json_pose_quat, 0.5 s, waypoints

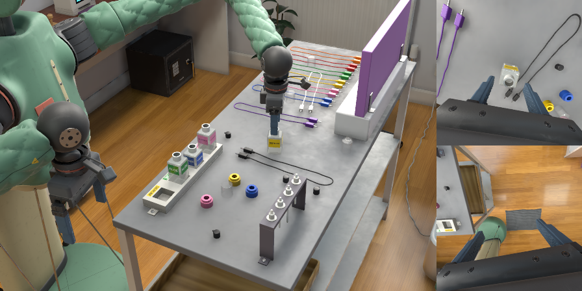R 523 -444 287, 0 0 -100, 0 -100 0, 110. L 732 247 99, 0 0 -100, 15 -99 0, 62. Base. Camera 1051 -1091 998, -29 76 -58, 95 32 -4
{"right": {"position": [0.523, -0.444, 0.287], "rotation": [0.000, 1.000, 0.000, -0.001], "gripper": 0.110}, "left": {"position": [0.732, 0.247, 0.099], "rotation": [0.001, -0.997, -0.073, 0.001], "gripper": 0.062}, "base": [0.000, 0.000, 0.000]}

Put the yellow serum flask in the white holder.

{"right": {"rotation": [0.001, 1.000, 0.000, -0.001]}, "left": {"position": [0.732, 0.248, 0.051], "rotation": [0.001, -0.997, -0.073, -0.001]}}
